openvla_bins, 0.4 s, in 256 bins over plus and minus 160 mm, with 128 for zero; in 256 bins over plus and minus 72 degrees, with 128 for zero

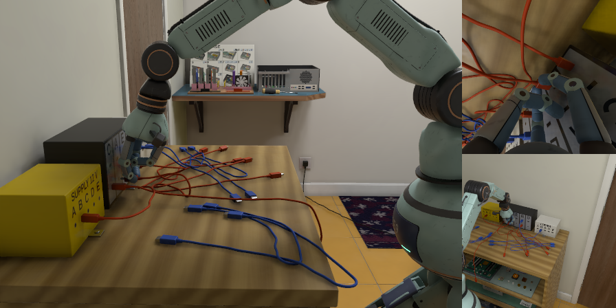R -203 47 949, -26 93 28, -96 -27 1, 19, tips 0 29 102, 12 1 143, -11 2 143. Base. Camera 1160, -1 -96 -26

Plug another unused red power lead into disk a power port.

123 129 128 128 128 130 6 128 128 128 128 128 128 128 128 128 128 128 128
